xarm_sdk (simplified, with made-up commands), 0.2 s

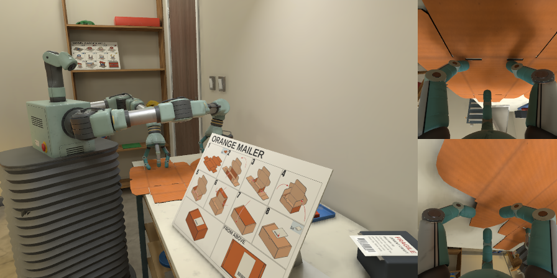R 576 -344 43, -25 9 -96, -91 31 27, 46, tips 0 -31 133, 27 16 133, -27 16 133. L 339 -243 28, -20 -36 -91, 98 -2 -21, 75, tips 0 46 146, 39 -23 147, -39 -23 147. Base. Camera -408 -1337 451, 68 69 -23, 71 -71 -2
right.set_servo_cartesian([575.9, -343.8, 42.6, 164.5, 0.2, -108.7])
right.set_gripper_position(276)
right.move_thumb(0.0, -30.9, 132.7)
right.move_index(26.9, 15.7, 132.7)
right.move_middle(-26.9, 15.7, 132.7)
left.set_servo_cartesian([338.6, -243.4, 27.7, -167.0, 21.0, 93.6])
left.set_gripper_position(451)
left.move_thumb(0.0, 46.4, 146.5)
left.move_index(39.3, -22.5, 146.8)
left.move_middle(-39.2, -22.7, 146.6)
base.move(0.0, 0.0, 0.0)

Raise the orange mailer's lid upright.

right.set_servo_cartesian([582.9, -347.2, 33.2, 166.4, 0.3, -108.7])
right.set_gripper_position(278)
right.move_thumb(0.0, -30.2, 132.7)
right.move_index(27.0, 15.7, 133.0)
right.move_middle(-27.0, 15.7, 133.0)
left.set_servo_cartesian([338.9, -243.0, 13.4, -166.7, 21.4, 93.9])
left.set_gripper_position(473)
left.move_thumb(0.0, 48.7, 147.3)
left.move_index(45.4, -14.6, 147.9)
left.move_middle(-39.4, -23.0, 146.9)
base.move(-0.1, -0.2, 0.0)
